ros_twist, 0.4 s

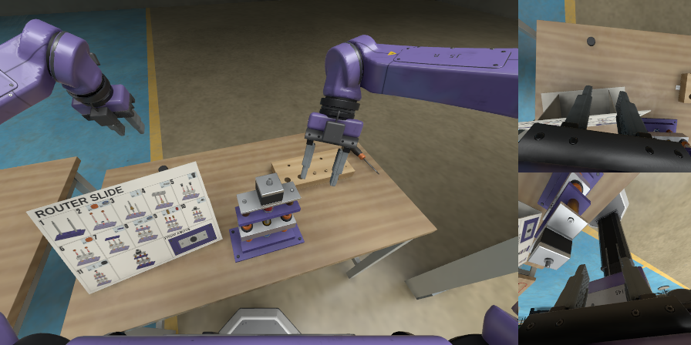R 393 -127 376, -48 16 -86, -32 -95 0, 50. L 545 334 383, 34 6 -94, 17 -99 0, 38. Base. Head 0 50. Camera 127 1 701, 64 0 -77, 0 -100 0

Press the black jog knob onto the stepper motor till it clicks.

right_twist: {linear: {x: 0.000, y: 0.000, z: 0.000}, angular: {x: 0.00, y: 0.00, z: 0.00}}
right_gripper: {position: 0.050}
left_twist: {linear: {x: -0.001, y: -0.002, z: 0.002}, angular: {x: 0.00, y: 0.00, z: 0.00}}
left_gripper: {position: 0.038}
cmd_vel: {linear: {x: 0.066, y: 0.000}, angular: {z: 0.010}}
head: {pan: 0.00, tilt: 0.00}
